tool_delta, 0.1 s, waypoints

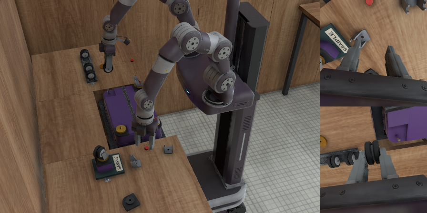R -271 1121 1611, -12 99 -2, 29 1 -96, 27. L -74 1161 1099, -3 100 -7, 93 0 -36, 50. Base. Camera 1273, -1 66 75, 100 1 0

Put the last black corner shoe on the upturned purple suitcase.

R520559498499493500473 L451504512501496518500 B500500500
